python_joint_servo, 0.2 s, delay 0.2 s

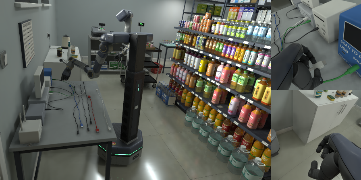R joints 23 18 9 112 31 -102 -11, 444 -273 157, 0 34 -94, 100 0 0, 13, tips 17 27 106, 17 67 108, 7 44 74, -10 40 66, -21 39 60. L joints 21 28 -11 72 -39 -107 128, 451 454 43, 22 32 -92, 78 -62 -3, 5, tips 19 -33 106, 18 -60 108, 7 -45 63, -10 -42 56, -22 -42 51. Torso joints 612. Base. Camera -1278 1366 752, 60 -71 -37, -74 -67 10
right.servo_j([0.396, 0.307, 0.161, 1.962, 0.547, -1.784, -0.190])
right.gripper.move(0.013)
right.move_thumb(0.017, 0.027, 0.106)
right.move_index(0.017, 0.067, 0.108)
right.move_middle(0.007, 0.044, 0.074)
right.move_ring(-0.010, 0.040, 0.066)
right.move_little(-0.021, 0.039, 0.060)
left.servo_j([0.360, 0.490, -0.191, 1.250, -0.684, -1.865, 2.239])
left.gripper.move(0.005)
left.move_thumb(0.019, -0.033, 0.106)
left.move_index(0.018, -0.060, 0.108)
left.move_middle(0.007, -0.045, 0.063)
left.move_ring(-0.010, -0.042, 0.056)
left.move_little(-0.022, -0.042, 0.051)
torso.move(0.612)
base.move(0.000, 0.000, 0.000)

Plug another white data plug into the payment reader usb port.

right.move_index(0.017, 0.067, 0.107)
right.move_middle(0.007, 0.044, 0.073)
right.move_little(-0.021, 0.040, 0.060)
left.servo_j([0.349, 0.518, -0.174, 1.196, -0.675, -1.879, 2.297])
left.gripper.move(0.000)
left.move_thumb(0.019, -0.040, 0.103)
left.move_index(0.019, -0.051, 0.103)
left.move_little(-0.021, -0.041, 0.051)
